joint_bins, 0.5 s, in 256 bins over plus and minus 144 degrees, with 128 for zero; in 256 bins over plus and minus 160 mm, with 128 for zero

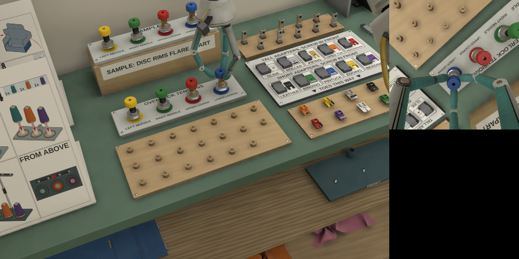R joints -9 132 -78 95 3 36 158, 172 -742 57, 0 0 -100, 45 -89 0, 24, tips 0 -19 200, 15 9 200, -16 9 201. Torso joints 351. Base. Camera 368 112 732, -10 -71 -70, -97 22 -9

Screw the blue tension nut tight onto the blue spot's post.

140 125 127 125 110 131 89 47 128 125 128 131 130 128 125 130 128 128 128 128 128
